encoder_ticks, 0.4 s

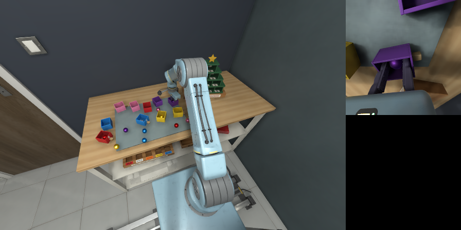R joints 7 47 4 81 -20 61 57, 660 -53 38, 0 0 -100, 97 24 0, 30. Torso joints 440. Base. Camera 14 160 625, 63 -21 -75, -32 -95 0
2130,2585,2090,2969,1823,2741,2699,30,440,0,0,2048

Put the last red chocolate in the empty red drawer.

2129,2573,2089,2961,1818,2765,2689,30,440,0,0,2048
